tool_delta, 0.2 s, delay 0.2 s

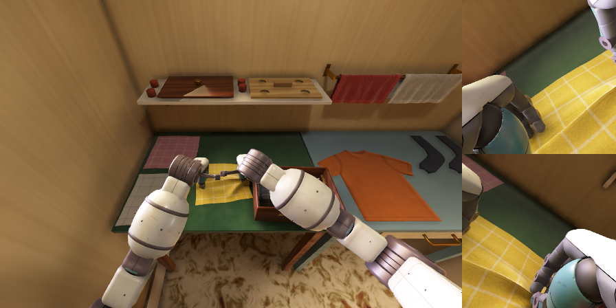R 53 635 472, 1 100 2, 0 -2 100, 0, tips 22 54 150, 30 70 153, 6 67 152. L -124 660 476, -1 100 2, 0 2 -100, 37, tips 21 -29 153, 29 -86 155, 6 -87 154. Base. Head 0 46. Camera 683, 0 72 70, 100 0 0

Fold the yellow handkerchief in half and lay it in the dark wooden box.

R500500500t502515494i500487495m500498499 L500500505500500500496t501497500i500504500m500503500 B500500500
